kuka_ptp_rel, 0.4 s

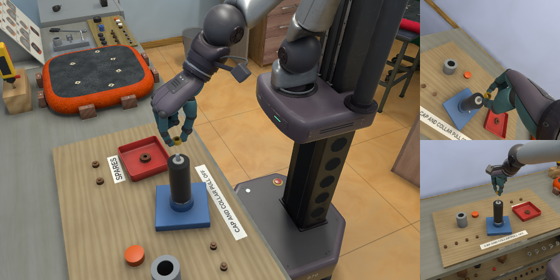R joints -90 17 -67 108 10 28 10, 482 230 1022, 2 0 -100, 98 19 2, 5, tips 15 32 124, 16 60 125, 6 45 63, -10 43 56, -22 41 51. Torso joints 618. Camera 596 759 1478, -25 -72 -65, -94 34 0

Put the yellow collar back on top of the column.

PTP_REL {A1 0.53, A2 0.05, A3 0.45, A4 0.27, A5 0.28, A6 -0.43, A7 -0.33}
GRIP(0.0)
